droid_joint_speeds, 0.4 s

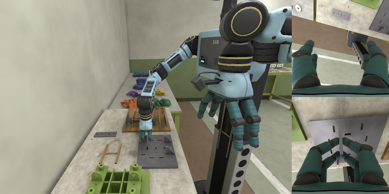R joints 55 9 -87 69 -122 79 -9, 446 -10 94, -3 -4 -100, -30 -95 5, 0, tips 19 -7 130, 19 8 130, -19 4 130, -19 -5 130. L joints 84 96 -74 127 -83 98 -59, 343 383 391, 0 0 -100, 0 -100 0, 112, tips 19 66 131, 19 -66 131, -19 -66 131, -19 66 131. Torso joints 937. Base. Camera 587 637 583, -20 -92 -35, -97 23 -3

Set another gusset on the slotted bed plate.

[-0.06, -0.19, -0.05, -0.37, -0.02, -0.16, -0.17, 1.00, 0.000, 0.000, 0.000, 0.000, 0.000, 0.000, 0.000, 0.000, 0.000, 0.000, 0.000, 0.000, 0.00, 0.00, 0.00, 0.00, 0.00, 0.00, 0.01, 0.00, 0.000, 0.000, 0.000, 0.000, 0.000, 0.000, 0.000, 0.000, 0.000, 0.000, 0.000, 0.000, 0.000, 0.000, 0.000, 0.000]
